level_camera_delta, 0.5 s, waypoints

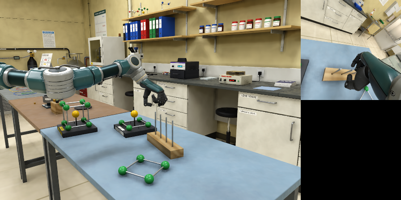R 17 247 1048, 0 100 0, 100 0 -2, 15, tips 17 25 106, 17 66 107, 7 44 74, -10 41 66, -21 39 60. Base. Camera 421, 0 20 98, 100 2 0

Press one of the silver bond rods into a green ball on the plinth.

R567517375499510500497t500503500i500498500m499500500r500500499l500500500 B500500500
